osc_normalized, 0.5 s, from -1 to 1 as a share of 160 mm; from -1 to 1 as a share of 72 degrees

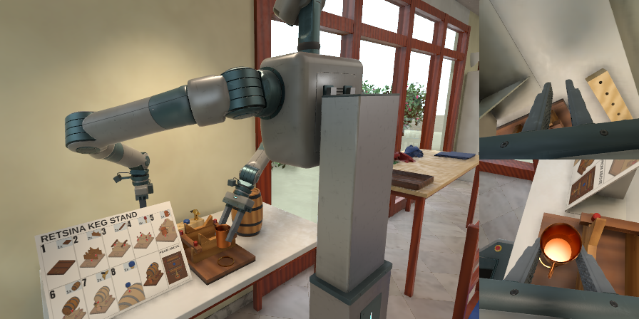R 330 137 128, -5 56 -82, 100 5 -2, 57. L 598 347 156, 0 0 -100, 95 -31 0, 24. Base. Camera -463 671 636, 77 -60 -21, -62 -78 -3

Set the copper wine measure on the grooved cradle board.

[-0.027, 0.008, -0.226, 0.004, -0.005, 0.048, 0.26, 0.000, 0.000, 0.000, 0.000, 0.000, 0.000, 0.62, 0.000, 0.000, 0.000]
